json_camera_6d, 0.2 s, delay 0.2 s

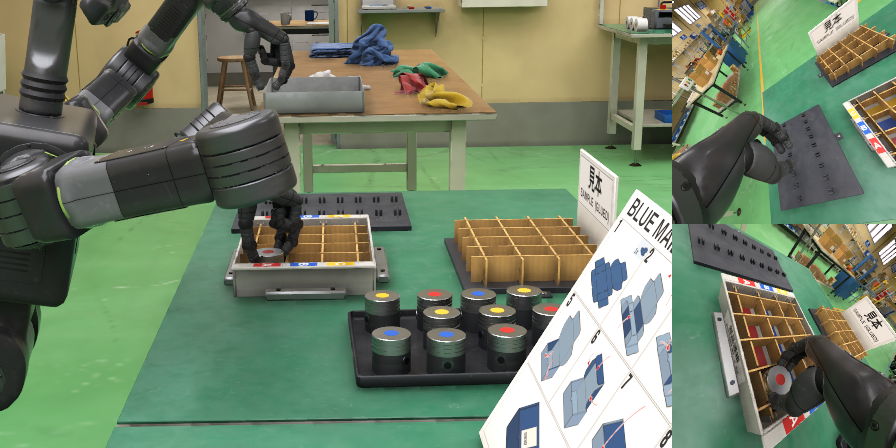R -102 38 1566, 3 96 27, 71 -21 67, 41, tips 15 17 124, 24 73 125, 6 72 125, -10 43 56, -22 42 51. L -123 -257 1871, 1 97 25, -99 6 -16, 13, tips 15 -32 124, 23 -61 125, 6 -61 125, -10 -40 65, -21 -39 60. Base. Camera 486, -2 -97 -26
{"right": {"position": [-0.102, 0.038, 1.566], "rotation": [-0.705, -0.173, 0.688, 0.708, -0.214, 0.673], "gripper": 0.041, "thumb": [0.015, 0.017, 0.124], "index": [0.024, 0.073, 0.125], "middle": [0.006, 0.072, 0.125], "ring": [-0.010, 0.043, 0.056], "little": [-0.022, 0.042, 0.051]}, "left": {"position": [-0.123, -0.257, 1.871], "rotation": [0.166, 0.246, -0.955, -0.986, 0.056, -0.157], "gripper": 0.013, "thumb": [0.015, -0.032, 0.124], "index": [0.023, -0.061, 0.125], "middle": [0.006, -0.061, 0.125], "ring": [-0.010, -0.040, 0.065], "little": [-0.021, -0.039, 0.060]}, "base": [0.000, 0.000, 0.000]}

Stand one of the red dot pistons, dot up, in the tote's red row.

{"right": {"position": [-0.101, 0.028, 1.565], "rotation": [-0.705, -0.172, 0.688, 0.708, -0.217, 0.672], "gripper": 0.046, "thumb": [0.015, 0.015, 0.124], "index": [0.024, 0.075, 0.125], "middle": [0.006, 0.075, 0.125], "ring": [-0.010, 0.043, 0.056], "little": [-0.021, 0.041, 0.052]}, "left": {"position": [-0.123, -0.258, 1.870], "rotation": [0.166, 0.247, -0.955, -0.986, 0.056, -0.157], "gripper": 0.013, "thumb": [0.015, -0.033, 0.124], "index": [0.023, -0.061, 0.125], "middle": [0.006, -0.061, 0.125], "ring": [-0.010, -0.040, 0.066], "little": [-0.021, -0.039, 0.059]}, "base": [0.000, 0.000, 0.000]}
